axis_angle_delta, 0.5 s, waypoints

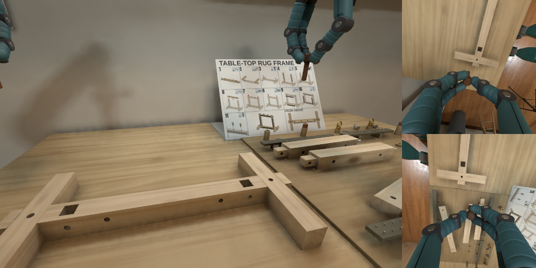R 494 -287 270, 0 0 -100, 98 18 0, 5, tips 0 -11 145, 12 10 146, -12 11 146. L 492 191 272, 1 0 -100, -99 -17 -1, 5, tips 0 11 145, 12 -9 146, -12 -12 146. Base. Head -13 22. Camera 198 -20 258, 90 -20 -38, -22 -98 0

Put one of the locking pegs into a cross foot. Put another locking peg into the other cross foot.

right position: -4.2 6.4 -16.2; rotation: 0.33 -0.94 -0.03 1.5; gripper: 0.0; thumb: 0.0 1.0 -0.4; index: 0.0 -0.6 -0.2; middle: 0.0 -0.7 -0.3
left position: -4.0 -0.1 -16.2; rotation: 0.52 -0.85 -0.01 3.0; gripper: 0.0; thumb: 0.0 -0.9 -0.4; index: 0.0 0.5 -0.2; middle: 0.0 1.0 -0.4
